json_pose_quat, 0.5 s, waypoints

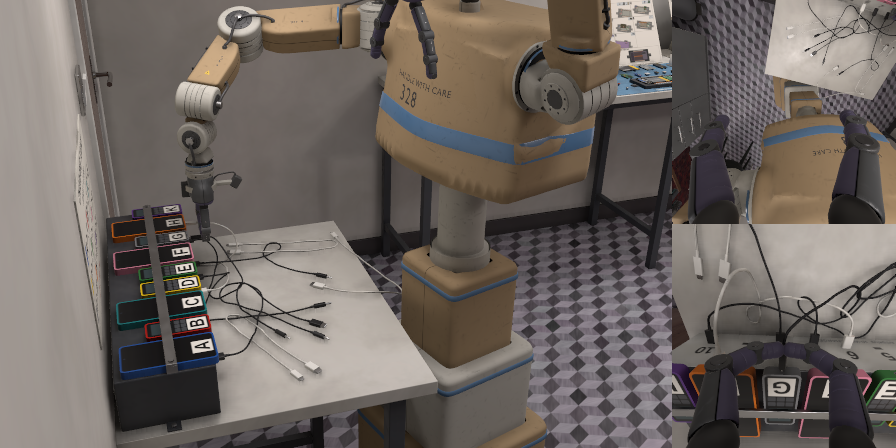R 441 -329 102, 3 0 -100, 27 96 0, 0, tips 0 -8 130, 0 6 131. L 254 125 559, 0 0 -100, 0 -100 0, 126, tips 0 75 146, 0 -74 147. Base. Camera 975 1108 870, -46 -77 -44, -85 52 -2
{"right": {"position": [0.441, -0.329, 0.102], "rotation": [0.013, 0.136, 0.991, -0.001], "gripper": 0.000, "thumb": [0.000, -0.008, 0.130], "index": [0.000, 0.006, 0.131]}, "left": {"position": [0.254, 0.125, 0.559], "rotation": [0.000, 1.000, 0.000, -0.001], "gripper": 0.126, "thumb": [0.000, 0.075, 0.146], "index": [0.000, -0.074, 0.147]}, "base": [0.000, 0.000, 0.000]}

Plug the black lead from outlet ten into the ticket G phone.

{"right": {"position": [0.451, -0.332, 0.104], "rotation": [0.020, 0.138, 0.990, 0.000], "thumb": [0.000, 0.009, 0.118], "index": [0.000, -0.020, 0.110]}, "left": {"position": [0.255, 0.125, 0.559]}}
